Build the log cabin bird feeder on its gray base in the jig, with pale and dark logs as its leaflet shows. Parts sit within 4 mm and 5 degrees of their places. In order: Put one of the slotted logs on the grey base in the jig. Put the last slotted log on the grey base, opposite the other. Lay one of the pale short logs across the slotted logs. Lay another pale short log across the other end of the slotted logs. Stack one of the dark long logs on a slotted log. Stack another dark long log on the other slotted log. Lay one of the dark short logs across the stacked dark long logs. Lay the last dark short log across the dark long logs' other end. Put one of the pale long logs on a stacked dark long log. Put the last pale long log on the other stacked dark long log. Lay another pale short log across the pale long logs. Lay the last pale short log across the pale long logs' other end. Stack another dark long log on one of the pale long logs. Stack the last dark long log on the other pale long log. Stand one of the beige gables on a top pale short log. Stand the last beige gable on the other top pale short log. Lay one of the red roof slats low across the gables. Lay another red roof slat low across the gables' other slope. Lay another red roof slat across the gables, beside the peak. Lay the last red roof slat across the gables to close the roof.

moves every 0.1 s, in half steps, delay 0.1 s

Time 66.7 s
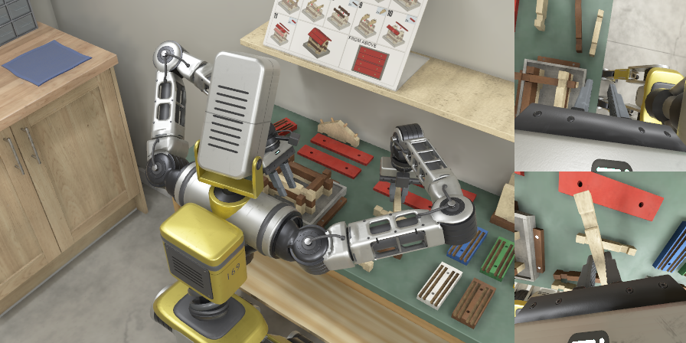C541 R583777531499600502599501486018e594721457 L512758521535589469434500425029e440696586

R417482556503458500500 L500494468499502498500
R417484556503458500500 L501498487
R416486554503458500500e476480573 L500500497
R416488554502458499500
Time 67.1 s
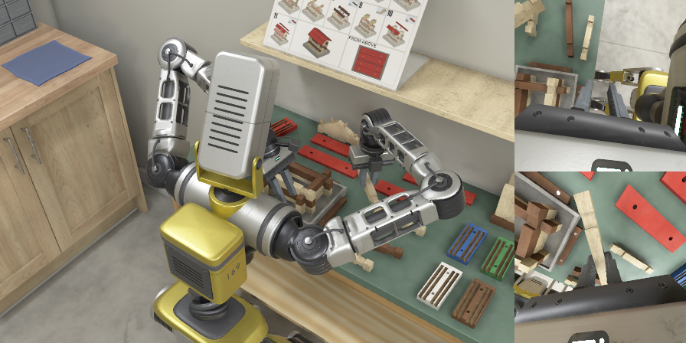C541 R565773543498600503598501519018e592717472 L512757515535588469433500426029e444691582

R416490554502456499500
R416494554499456498500
R416494554499458498500
R416496554499458498500
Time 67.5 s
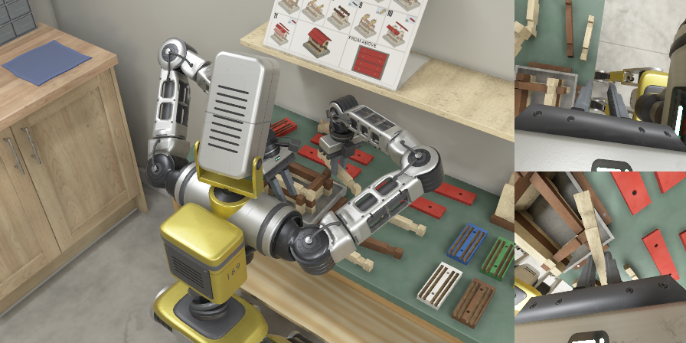C541 R546771556499600502587500550018e584714490 L512757515535588469433500426029e444691582

R421498551499460498500
R427500546499462498500
R442506536499470498500e451500549
R461512525499480498500
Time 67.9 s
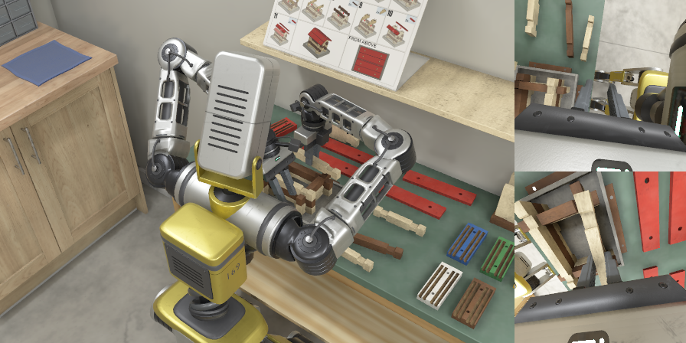C541 R530771567500600500568500573018e573715506 L512757515535588469433500426029e444691582

R480512514500490500500
hold
hold
R500500500500500500500
